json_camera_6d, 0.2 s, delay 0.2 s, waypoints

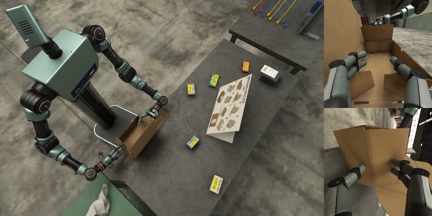R -271 282 1195, 67 -50 55, 16 -62 -77, 60, tips 0 -39 146, 12 39 147, -12 37 147. L -136 128 1272, -59 77 -22, -78 -49 38, 53, tips 0 36 146, 12 -34 146, -12 -34 146. Base. Camera 2093, -6 -40 -91
{"right": {"position": [-0.271, 0.282, 1.195], "rotation": [-0.726, -0.602, 0.333, 0.165, -0.622, -0.766], "gripper": 0.060, "thumb": [0.000, -0.039, 0.146], "index": [0.012, 0.039, 0.147], "middle": [-0.012, 0.037, 0.147]}, "left": {"position": [-0.136, 0.128, 1.272], "rotation": [-0.187, -0.404, -0.895, -0.782, -0.490, 0.385], "gripper": 0.053, "thumb": [0.000, 0.036, 0.146], "index": [0.012, -0.034, 0.146], "middle": [-0.012, -0.034, 0.146]}, "base": [0.000, 0.000, 0.000]}

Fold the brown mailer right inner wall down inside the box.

{"right": {"position": [-0.247, 0.276, 1.213], "rotation": [-0.773, -0.500, 0.390, 0.344, -0.847, -0.404], "gripper": 0.060, "thumb": [0.000, -0.039, 0.146], "index": [0.012, 0.039, 0.146], "middle": [-0.012, 0.038, 0.147]}, "left": {"position": [-0.137, 0.128, 1.274], "rotation": [-0.178, -0.403, -0.898, -0.784, -0.494, 0.376], "gripper": 0.053, "thumb": [0.000, 0.035, 0.145], "index": [0.012, -0.034, 0.147], "middle": [-0.012, -0.032, 0.146]}, "base": [0.000, 0.000, -0.001]}
